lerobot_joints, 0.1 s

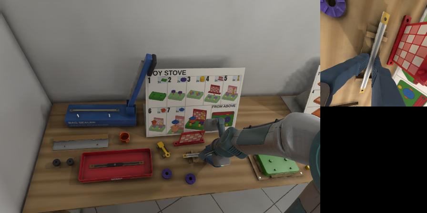R joints 45 9 144 24 9 55, 314 -259 22, 26 -17 -95, 79 -52 31, 13. Torso joints 56. Base. Camera 219 172 752, 43 -46 -78, -65 -76 9
{"j1.pos": 44.8, "j2.pos": 9.3, "j3.pos": 144.3, "j4.pos": 24.1, "j5.pos": 9.3, "j6.pos": 55.2, "grip.pos": 15, "t1.pos": 56.3, "forward.pos": 0.0, "left.pos": 0.0, "turn_left.pos": 0.0}

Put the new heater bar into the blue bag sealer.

{"j1.pos": 44.9, "j2.pos": 8.8, "j3.pos": 144.2, "j4.pos": 22.9, "j5.pos": 9.8, "j6.pos": 56.4, "grip.pos": 10, "t1.pos": 56.3, "forward.pos": 0.0, "left.pos": 0.1, "turn_left.pos": 0.0}
